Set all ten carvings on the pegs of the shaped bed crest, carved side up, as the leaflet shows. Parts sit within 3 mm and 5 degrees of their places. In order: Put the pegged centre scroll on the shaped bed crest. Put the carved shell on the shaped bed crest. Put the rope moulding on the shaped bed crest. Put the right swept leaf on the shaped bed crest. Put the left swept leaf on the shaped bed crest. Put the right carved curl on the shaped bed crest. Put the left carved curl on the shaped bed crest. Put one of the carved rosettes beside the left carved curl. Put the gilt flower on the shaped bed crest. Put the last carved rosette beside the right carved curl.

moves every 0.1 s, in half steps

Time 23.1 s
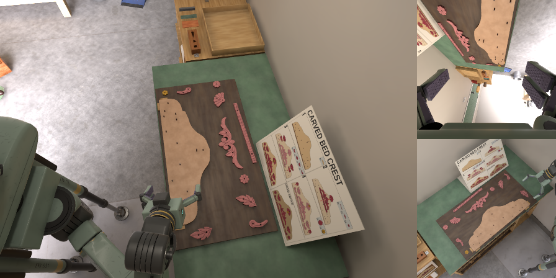C564 R484678295511573568402519495120e467718224

hold
B500501500
B499505500
B498511500
B497517500
B496522500
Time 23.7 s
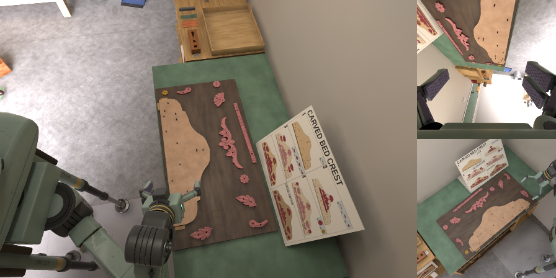C564 R483678299511573568402519495120e466718228

B495526500
B495529500
B494534500
B493537500
B493540499
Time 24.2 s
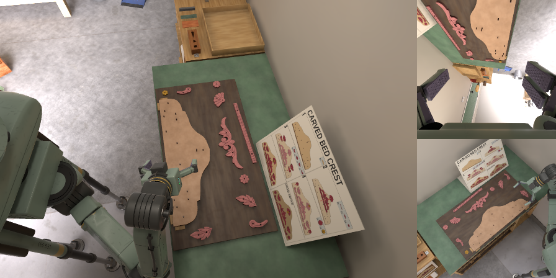C564 R481679316510573568402519495120e463718245

B493540499
B493542500
B492542500
B492542500
B493541500
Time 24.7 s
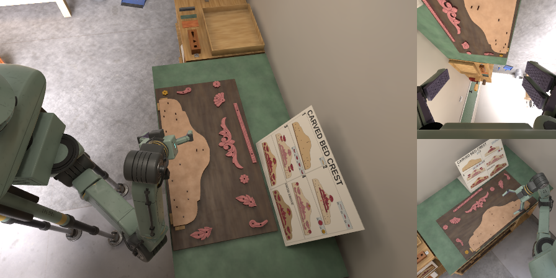C564 R477678339511573568402519495120e460718268

B494539500
B494537500
B494534500
B494531500
B495527499
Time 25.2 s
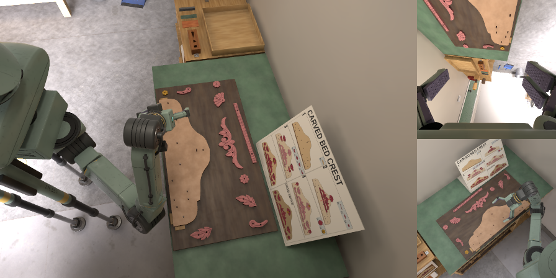C564 R475678359511573568402519495120e457718288

B496522500
B497517500
B498512500
B499506500
hold
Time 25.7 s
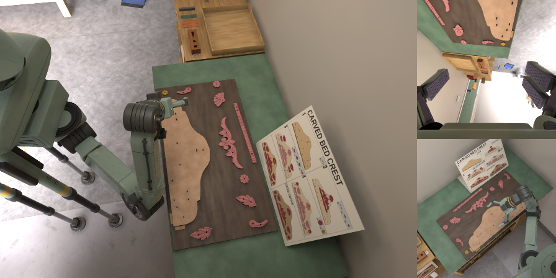C564 R474678367511573568402519495120e456718296

hold
hold
hold
hold
R503498501
R509496504502502496500e494496494
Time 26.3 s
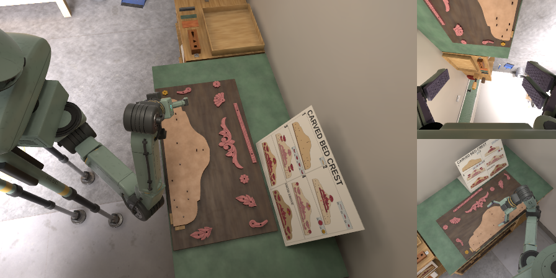C564 R474678367511573568402519495120e456718296

R519492509505506493500e492496491
R531488514506508490500e491490489
R545484518507512484500e485484483
R558478517508514479500e480482477
R570474512509516472500e476484475
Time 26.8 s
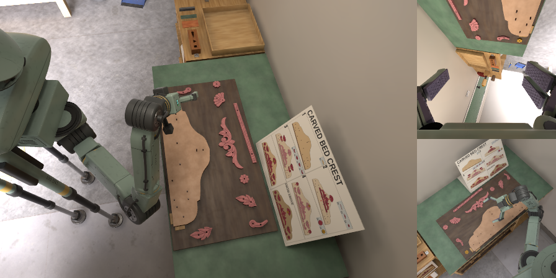C564 R484675371525567570405531504120e453715292

R585470506508520465500e472480472
R597468499504522460500e464476466
R606464487502522452500e458472464
R610460475495522445500e456472465
R611458460490522439500e452472466
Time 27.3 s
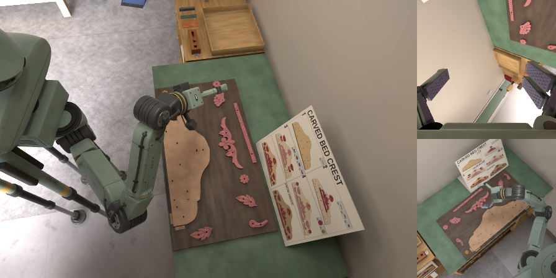C564 R511666370561549563427565521120e444707284

R606456447482522434500e446474464
R601454431472522428500e443470466
R588452425463520429500e439468466
R571458423456518429500e436466470
R556464425447516429500e433466472
